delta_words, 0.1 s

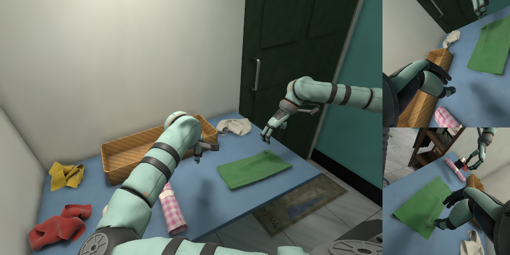R 274 487 608, 0 100 0, -94 0 -35, 40, tips 12 13 104, 18 66 105, 3 66 105. L -14 449 491, 0 100 -1, -17 -1 -98, 16, tips 13 -25 104, 18 -54 105, 3 -54 105. Base. Camera 1370, -5 56 83, 100 8 0

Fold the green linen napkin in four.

R left 16 down 8 near 10 tipaway 0t500500500i500500500m500500500 L right 0 open 1t500500500i500500500m500500500 B500500500
